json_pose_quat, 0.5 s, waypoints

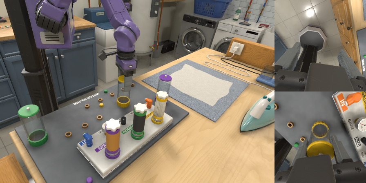R 361 -502 115, 0 0 -100, 21 -98 0, 54. L 417 -75 247, 0 0 -100, 0 -100 0, 94. Base. Camera 244 -1114 509, 23 79 -56, 97 -22 8
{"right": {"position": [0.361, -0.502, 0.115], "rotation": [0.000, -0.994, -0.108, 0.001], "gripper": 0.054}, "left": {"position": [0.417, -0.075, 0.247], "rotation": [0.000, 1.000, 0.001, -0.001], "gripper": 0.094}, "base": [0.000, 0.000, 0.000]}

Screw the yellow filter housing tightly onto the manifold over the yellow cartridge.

{"right": {"position": [0.368, -0.513, 0.211], "rotation": [0.001, -0.948, -0.317, 0.001], "gripper": 0.048}}
